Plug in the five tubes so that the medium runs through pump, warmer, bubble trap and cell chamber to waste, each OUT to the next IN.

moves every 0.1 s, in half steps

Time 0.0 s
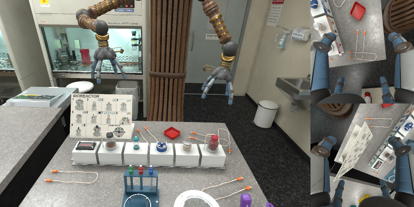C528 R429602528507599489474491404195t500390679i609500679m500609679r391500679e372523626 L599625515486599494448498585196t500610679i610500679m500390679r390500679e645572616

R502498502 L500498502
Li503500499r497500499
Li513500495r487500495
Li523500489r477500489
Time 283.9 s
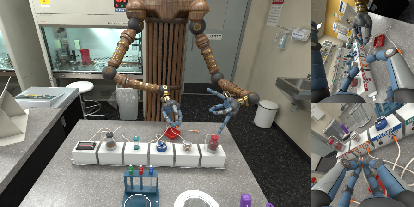C528 R537672500524546415474588540006t500488679i513501680m500514679r487500680e420612575 L595653509406530484493529595035t500527663i646500657m500473663r354500658e634636622

R471526486500500534500 L510502503532488492500
R471526484502500534500 L510502503532486494500e516494501
R471528482504498534500 L510500501532486494500
R471530478504498534500 L510500503530486492500
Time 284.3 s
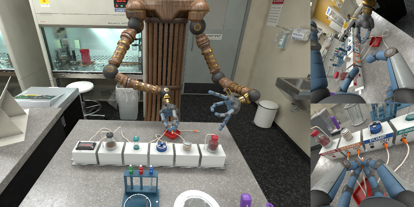C528 R531679496512552415452578541006t500488679i513501680m500514679r487500680e424607568 L598654509409538482483505598035t500527663i646500657m500473663r354500658e637635623

R470534474504498534500 L508502503530484492500
R470536466506498534500e528484474 L508502501530482492500
R469536460506496532500 L508502501530482494500
R475534457505498522500 L508502501528484494500
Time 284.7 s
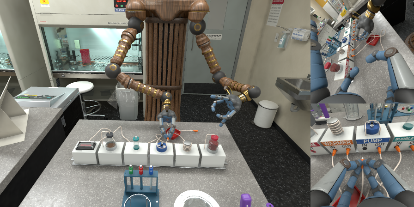C528 R524687488501556417433562541006t500488679i513501680m500514679r487500680e430603562 L600656509414547481470483594035t500527663i646500657m500473663r354500658e638634624

R483530455503500510500 L508502501524486495500
R492522460 L506500502518488495500
R496512470 L502498504514490497500
R497506486 L500498504508494498500
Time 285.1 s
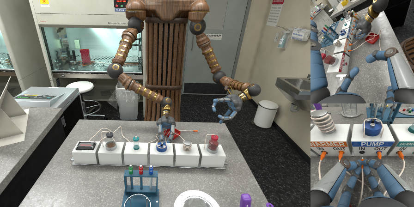C528 R522692480498557418430558542006t500488679i513501680m500514679r487500680e434602560 L602656509417553480461472588035t500527663i646500657m500473663r354500658e638634624

hold
R498498502
hold
hold
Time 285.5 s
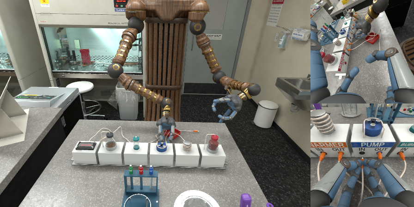C528 R522693478498557418430558542006t500488679i513501680m500514679r487500680e435602560 L603657509418554480459470586035t500527663i646500657m500473663r354500658e638634625

hold
hold
L498498502
hold
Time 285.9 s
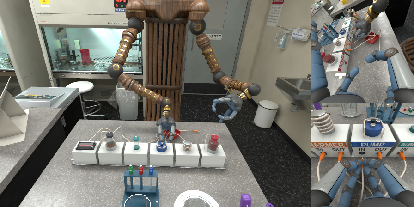C528 R522693478498557418430558542006t500488679i513501680m500514679r487500680e435602560 L603657509418554480459470586035t500527663i646500657m500473663r354500658e638634625

hold
R498500494494498500500
R499500486486496501500
R499498488486496501500
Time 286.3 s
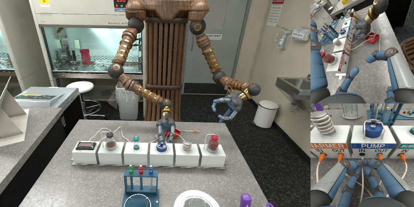C528 R522693477499553415429560538006t500488679i513501680m500514679r487500680e435603560 L603657509418554480459470586035t500527663i646500657m500473663r354500658e638634624

R500498492490498499500
R498498492
R498498492
R497496490
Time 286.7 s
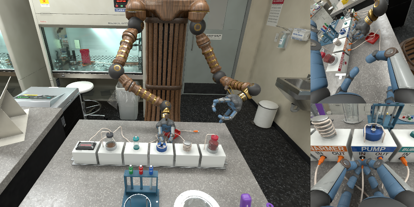C528 R522693474500549413429562535006t500488679i513501680m500514679r487500680e436604560 L603657509418554480459470586035t500527663i646500657m500473663r354500658e638634624

R497496488
hold
hold
R495498490
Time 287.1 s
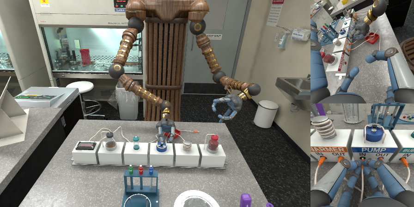C528 R522693474500550413429561535006t500489678i513501679m500514679r487501680e436603560 L603656509418554480459470586035t500527663i646500657m500473663r354500658e639634624

hold
Rt500515491i476499484m500478486r525499484
R493496486t500525483i463499472m500465474r538499471
R493496482t500531477i456499462m500457464r545499461
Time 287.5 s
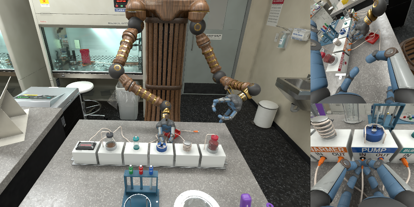C528 R522693473500550413429561535005t500489678i512501679m500514678r487501679e436603560 L603657509418554480459470586035t500527663i646500657m500473663r354500658e639634624

R493496478i456499462r546499461
R492494474
R490494471
R488494467m501457464
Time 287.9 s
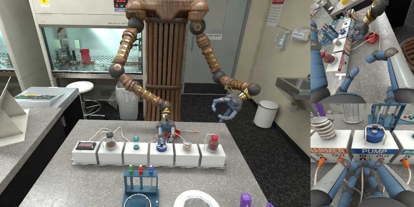C528 R522693473501550414429561535004t500491678i511502678m499514678r487501679e437603560 L603656510418554480459470586035t500527663i646500657m500473663r354500658e639634624

R488494463
R490496467
R488494467
R488496469
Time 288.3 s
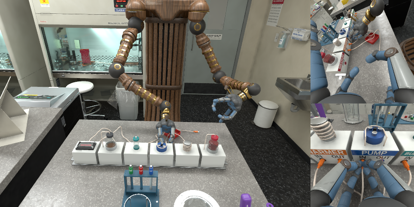C528 R522692471501551414429561535004t500491677i510503678m499514678r487501679e437602559 L603656510418554480459470586035t500527663i646500657m500473663r354500658e639634624

R493498482
R496500496
R496502506
R499502510
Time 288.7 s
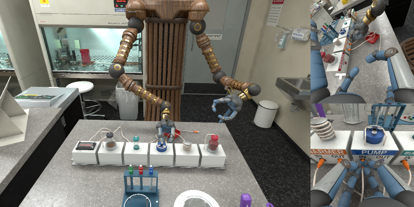C528 R522693472500550413429562535004t500491678i511502678m500514678r487500679e436603560 L603657509418554480459470586035t500527663i646500657m500473663r354500658e639634624

R499502510
hold
hold
hold
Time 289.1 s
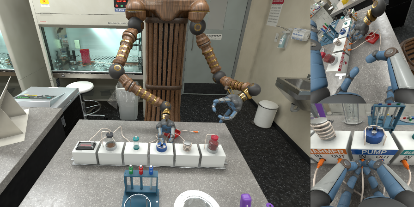C528 R522693472500549413429562534003t500491678i511502678m500513678r487500679e437603560 L603657509418554480459470586035t500527663i646500657m500473663r354500658e638634624

hold
Rt500525480i460499465r543503462
R498500500500500500500
hold
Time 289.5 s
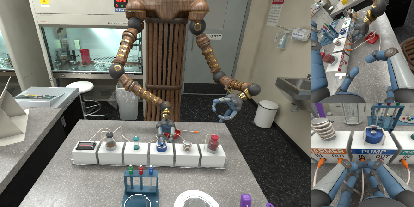C528 R522692472500549413429562534000t500494676i508501677m503512677r489498679e436603560 L603657509418554480459470586035t500527663i646500657m500473663r354500658e638634624

R498500502
hold
hold
R498498502500500500500i459499464
